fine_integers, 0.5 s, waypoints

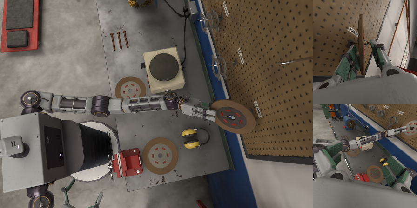R 347 -207 568, 53 75 -40, 79 -61 -8, 112. L 928 -17 503, 70 -50 50, -71 -43 55, 38. Camera 637 -126 1424, 4 21 -98, 98 -20 0
34722,-20691,56802,-20462,-9402,-12756,11191,92803,-1748,50267,11874,445,16342,3831

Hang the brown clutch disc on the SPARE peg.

34857,-20700,56798,-20467,-9401,-12760,11194,93623,-1205,49293,12093,850,16383,4402
